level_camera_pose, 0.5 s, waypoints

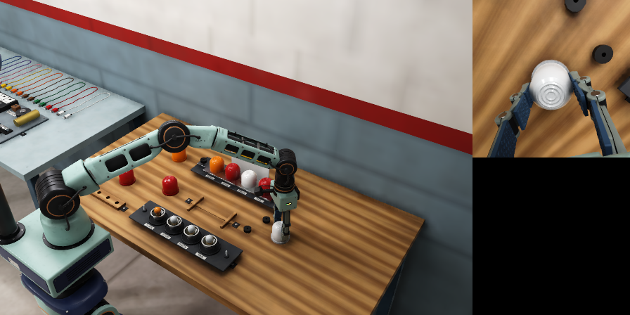R 144 1144 1152, 0 100 0, -28 0 96, 57. Base. Camera 1190, 0 59 81, 100 1 0
R536786538500600500472500596057 B500500500

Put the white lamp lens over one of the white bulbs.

R534780538499600500472500596047
